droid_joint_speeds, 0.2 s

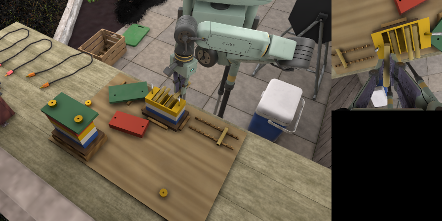R joints -60 115 51 133 48 97 -50, 474 -92 173, 4 0 -100, -57 -82 -3, 12. Torso joints 616. Base. Camera 1076 -22 824, -59 -13 -80, -21 98 0

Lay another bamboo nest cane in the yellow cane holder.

[0.20, -0.15, 0.10, 0.06, 0.24, -0.06, -1.02, 1.00, 0.001, 0.000, 0.000, 0.00]
